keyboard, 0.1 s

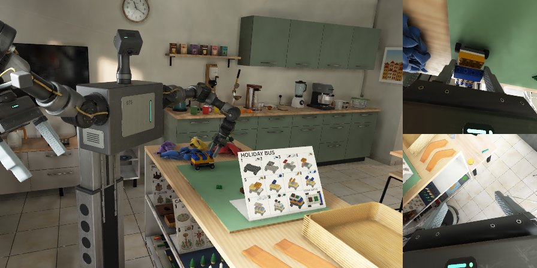R -293 211 548, 55 83 0, -8 6 -100, 110. L 98 606 1810, -43 89 -15, 35 1 -94, 62. Base. Camera 702, 1 26 97, 100 -5 0

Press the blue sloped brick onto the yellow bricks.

L> d3 r1 i2 q1 l1 x10
